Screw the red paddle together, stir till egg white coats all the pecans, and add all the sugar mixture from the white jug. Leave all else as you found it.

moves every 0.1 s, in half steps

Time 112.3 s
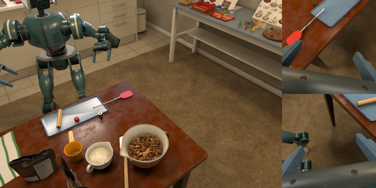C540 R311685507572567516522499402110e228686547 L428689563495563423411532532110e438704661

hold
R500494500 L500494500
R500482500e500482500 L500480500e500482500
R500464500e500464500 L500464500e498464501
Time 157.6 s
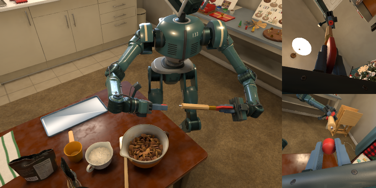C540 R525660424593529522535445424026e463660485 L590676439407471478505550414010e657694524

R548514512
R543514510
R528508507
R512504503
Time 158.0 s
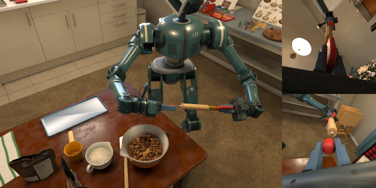C540 R534663426593529522535445424026e464663485 L590676439407472478505550414010e658694524

hold
hold
hold
R507490501
R513482500
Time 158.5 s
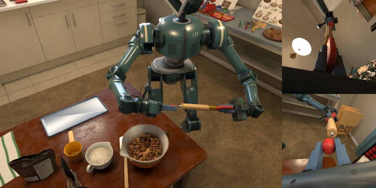C540 R534662426593529522535445424026e464663485 L590676439407472478505550414010e658694524

R514482502501500497500
R510488502
R506494499
R504498500
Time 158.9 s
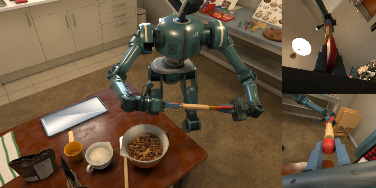C540 R537659426594527522534445423026e465663484 L590676439407472478505550414010e658694524

hold
hold
hold
R503502501
R504502500498498501500
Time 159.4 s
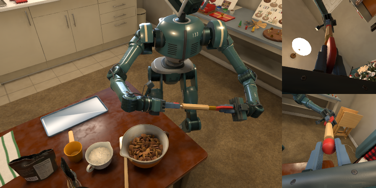C540 R537660426594528522534445423026e465663484 L590676439407472478505550414010e658694524

R505502502
R505502502
R508502503
R512502503
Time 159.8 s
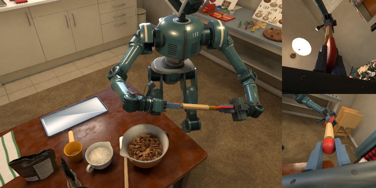C540 R539660427593528522535445424026e466663484 L590676439407472478505550414010e658694524

R518504505
R518506505
hold
hold
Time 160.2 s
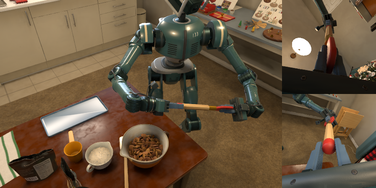C540 R541661427593528522535445424026e466664484 L590676439407472478505550414010e658694524

hold
R504500503530508507500 L497498499471490494500
R504500503562518514500 L497498499438482488500
R503500501586526521500 L496498500415474481500
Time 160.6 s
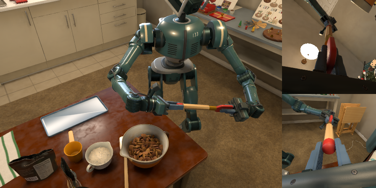C540 R541661427594528522530472409026e465663484 L590676439406472479515522404010e656695524

R503500501598530523500 L496498500401470479500
R503500501605530524500 L496498500396468477500
R503500501605532524500 L497498499393468477500
R504500503606532526500 L497498499393468477500
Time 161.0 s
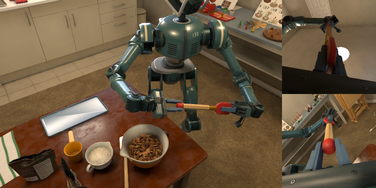C540 R542661427594528522506548413026e464660484 L590676439406472479534447423010e651699525

R504500503606532526500e489476501 L496498500394468478500e462524501
R503500501605532524500 L496498500393468477500
R503500501605530524500 L496498500393468477500
R503500501606530526500 L496498500394468478500
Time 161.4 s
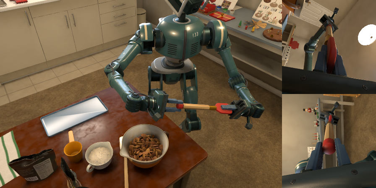C540 R542661427594528522478594474026e462656484 L590676439406472479530405493010e645703525

R503500501606532526500 L496498500396468477500
R503500501606532526500 L496498500395468476500
R503500501605532524500 L496498500393468477500
R503502501606532526500 L494500501393468477500e466514499
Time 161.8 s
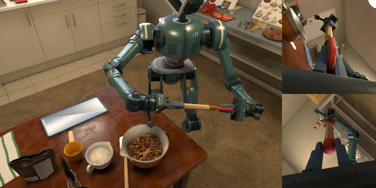C540 R542661427594528521465577553026e461653484 L590676439406472479507426567010e639706524

R503500501606532526500 L495500503393468477500
R503500501606530526500e501470497 L495498503393468477500
R503500501605532524500 L496498500395468476500
R503500501605532524500 L496500500395468476500
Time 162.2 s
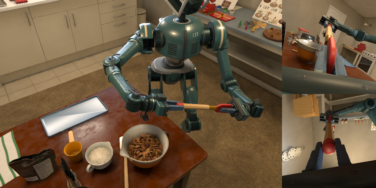C540 R542661427593528522475509596026e460647484 L590676439407472478478496598010e634708524

R503500501605532524500 L496500500393468477500
R503500501605532524500 L496500500393468477500e469504495
R503500501604532525500 L496498500396470477500
R502500499593528521500 L494498501408472480500
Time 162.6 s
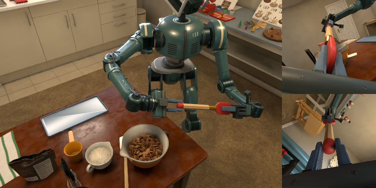C540 R542661427593529522501437577026e460643484 L590676439407472478464567565010e628709523

R502500499575522517500 L494500501425478483500
R503500501543514510500 L496498502455488491500
R503500501515506504510 L496498502483496497500
hold
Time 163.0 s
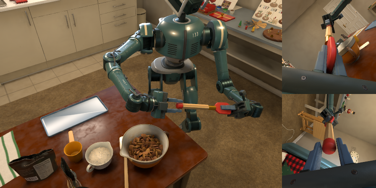C540 R542661427593529522511419557035e460641484 L590676439407472478465584541010e627709523

R502500499
hold
R500500500496498500500 L500500500505502502500
R500500500471490494500 L500500500529508508500
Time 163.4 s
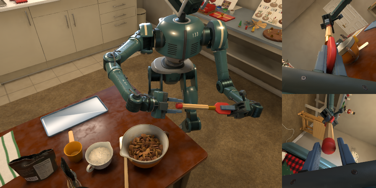C540 R542661427593529522510421560036e461641484 L590676439406472478465582545010e627709523

R500500500442482486500 L502498499558518514500
R500498500417474480500 L500498500583526520500
R500498500402470477500 L500498500595528522500e512498503
R500500500397470477500 L500498500603530523500
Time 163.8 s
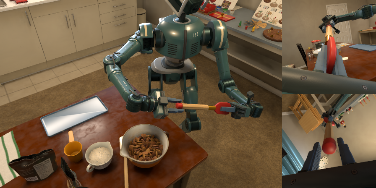C540 R542661427593529522486473595036e461645484 L590676439406472478470533589010e630708523

R500500500395468476500 L502498499605532524500
R500498500395468476500 L502500499606532526500
R501500502395468476500 L500500500604530525500
R499500503395468476500e499514503 L500498500604530525500e517496503
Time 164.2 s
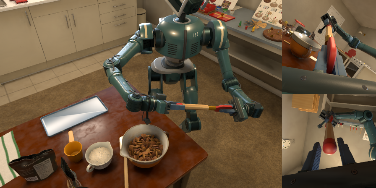C540 R542661427593529522466551579036e461650484 L590676439406472478493455589010e635707524

R498500501395468476500 L500498500605532524500
R500500500396468475500 L500498500605532524500
R503500501396468475500 L500498500605532524500
R501500502395470476500 L500500500604532525500
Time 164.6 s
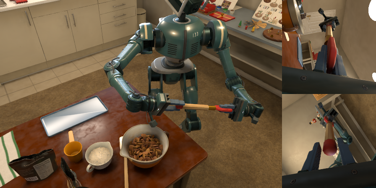C540 R542661427593528522469594511036e461653484 L590676439406472479521407529010e640705524

R498500501395470476500 L500500500604532525500
R498500501396468477500 L500500500605530524500
R502500499396468477500 L502500499605530524500e523490502
R502500499396468475500 L501498502604532525500
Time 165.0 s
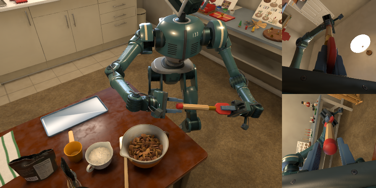C540 R542661427593528522492576435036e463658484 L590676439407471478536421450010e646703525

R500500500396468475500 L500498500604532525500
R500500500395468476500 L500498500605532524500
R501500502395468476500e506510499 L500500500605532524500
R500500500395468476500 L501500502604532525500
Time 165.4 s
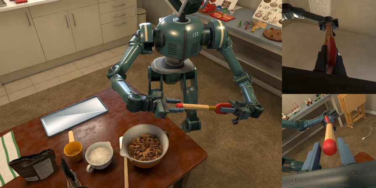C540 R542661427593528522521507402036e464661484 L590676439407471478526488404010e652699525

R500500500397468477500 L501498502601532524500
R500500500410472479500 L500498500590528521500
R500500500427478482500 L500498500573522518500e513490498
R500500500457486490500 L498500501543512510500
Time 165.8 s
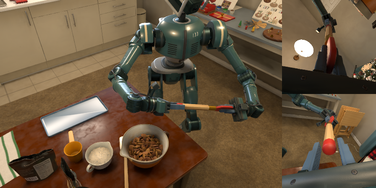C540 R542661427593528522534447422036e466664484 L590676439407472478506548413010e657695524

R501498502485494496464
L500498500501502502500
R500500500
hold
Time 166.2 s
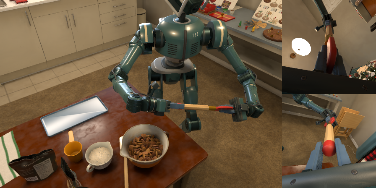C540 R542661427593528523535445424026e467664484 L590677439407472478505551414010e657694524

R500500500505502502500 L501498502494498501500
R500500500530510507500 L501498502469492495500
R498500501558518514500 L500498500441484489500
R498500501583526520500 L498498501416476483500
